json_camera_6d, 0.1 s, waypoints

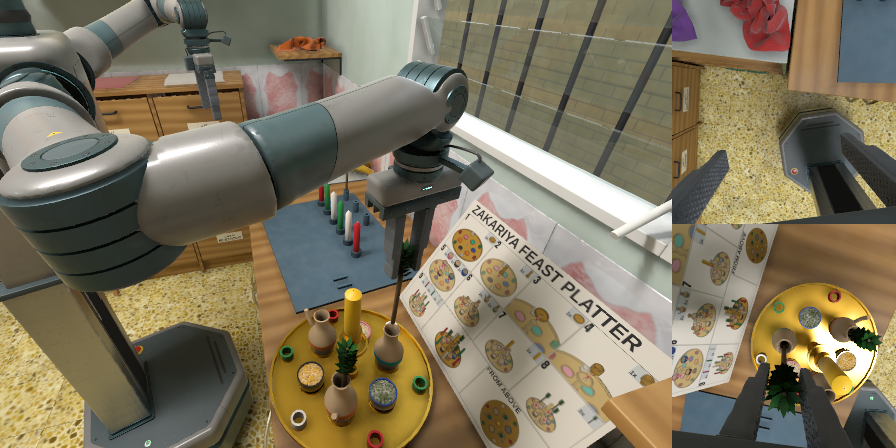R 107 66 532, 0 82 57, -90 25 -37, 33. L -399 -365 1063, 0 82 57, 51 49 -70, 128. Base. Camera 633, 0 -82 -57
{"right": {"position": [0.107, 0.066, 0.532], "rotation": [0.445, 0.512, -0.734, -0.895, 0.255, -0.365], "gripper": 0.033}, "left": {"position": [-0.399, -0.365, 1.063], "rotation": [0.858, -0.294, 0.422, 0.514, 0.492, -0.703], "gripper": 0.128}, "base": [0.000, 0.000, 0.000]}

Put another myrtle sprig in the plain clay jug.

{"right": {"position": [0.109, 0.072, 0.532], "rotation": [0.445, 0.510, -0.736, -0.896, 0.255, -0.364], "gripper": 0.026}, "left": {"position": [-0.400, -0.366, 1.063], "rotation": [0.858, -0.295, 0.421, 0.514, 0.491, -0.704], "gripper": 0.128}, "base": [0.000, 0.000, 0.000]}
